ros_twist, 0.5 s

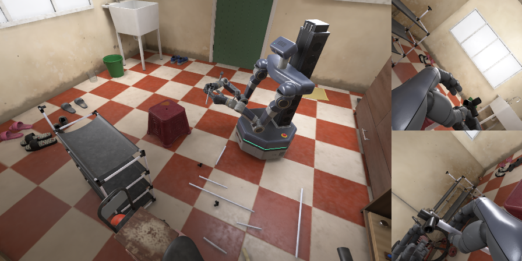R 559 -55 584, 26 96 -5, 96 -26 7, 7, tips 16 33 124, 24 55 125, 6 56 125, -10 43 56, -22 42 51. L 537 17 633, 23 -97 8, -97 -24 -8, 32, tips 15 -23 124, 24 -70 125, 7 -70 125, -10 -40 66, -21 -39 59. Base. Camera 859 1273 1392, -11 -73 -67, -99 14 1

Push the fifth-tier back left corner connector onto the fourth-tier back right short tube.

right_twist: {linear: {x: 0.000, y: 0.000, z: 0.000}, angular: {x: 0.00, y: 0.00, z: 0.00}}
right_gripper: {position: 0.000}
right_thumb: {thumb_x: 0.000, thumb_y: 0.000, thumb_z: 0.000}
right_index: {index_x: 0.000, index_y: 0.000, index_z: 0.000}
right_middle: {middle_x: 0.001, middle_y: -0.002, middle_z: 0.000}
right_ring: {ring_x: 0.000, ring_y: 0.000, ring_z: 0.000}
right_little: {little_x: 0.000, little_y: 0.000, little_z: 0.000}
left_twist: {linear: {x: 0.009, y: -0.040, z: -0.003}, angular: {x: 0.00, y: -0.02, z: 0.00}}
left_gripper: {position: 0.033}
left_thumb: {thumb_x: 0.000, thumb_y: 0.000, thumb_z: 0.000}
left_index: {index_x: 0.000, index_y: 0.000, index_z: 0.000}
left_middle: {middle_x: 0.000, middle_y: 0.000, middle_z: 0.000}
left_ring: {ring_x: 0.000, ring_y: 0.000, ring_z: 0.000}
left_little: {little_x: 0.000, little_y: 0.000, little_z: 0.000}
cmd_vel: {linear: {x: 0.000, y: 0.000}, angular: {z: 0.000}}
